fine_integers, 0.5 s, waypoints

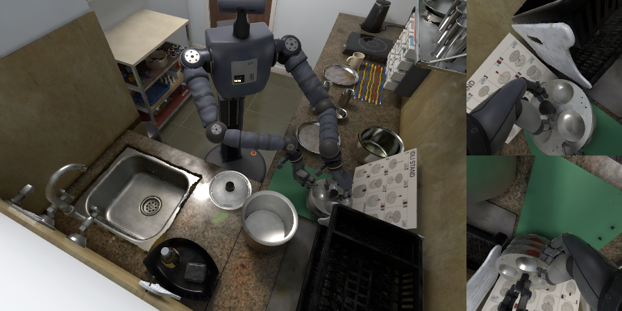R 627 180 116, 80 56 -20, -17 -11 -98, 14, tips 15 32 124, 21 61 125, 4 61 125, -13 62 122, -28 64 109. L 696 230 153, 1 -1 -100, -84 -55 0, 43, tips 15 -18 124, 24 -76 125, 7 -76 125, -10 -40 66, -21 -39 59. Base. Camera 1012 -303 1028, -56 16 -81, 26 96 1
62740,18009,11648,-16210,8488,-6864,1386,1480,3195,12412,2066,6109,12495,389,6053,12476,-1278,6162,12150,-2784,6417,10878,69596,23003,15268,27611,-14976,160,4332,1463,-1755,12419,2380,-7592,12505,663,-7582,12521,-973,-3999,6563,-2141,-3924,5892,0,0,0

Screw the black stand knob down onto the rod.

62801,18004,11584,-16206,8488,-6867,1543,1534,3171,12382,2064,6129,12501,385,6308,12555,-1280,6155,12152,-2785,6411,10880,69609,22901,15280,30626,-6996,-7,4370,1466,-1766,12420,2384,-7598,12483,666,-7575,12521,-974,-4028,6562,-2116,-3923,5889,-12,-2,-1
